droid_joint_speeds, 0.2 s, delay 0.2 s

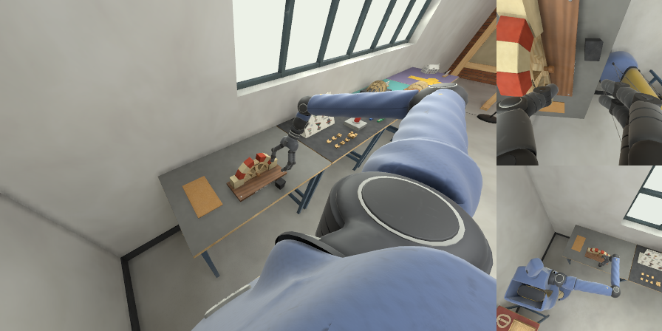R joints 83 89 -102 98 -66 23 -79, 533 -650 174, 2 45 -89, -100 3 -1, 75, tips 0 -50 177, 15 48 178, -15 48 178. Torso joints 895. Base. Head -40 45. Camera 115 -64 874, 54 -45 -72, -64 -76 0

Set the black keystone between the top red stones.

[-0.26, -0.09, -0.13, -0.24, 0.33, 0.24, -0.17, 0.50, 0.000, 0.000, 0.000, 0.000, 0.000, 0.000, 0.000, 0.000, 0.000, 0.001, 0.000, 0.000, 0.00, 0.00, 0.00]
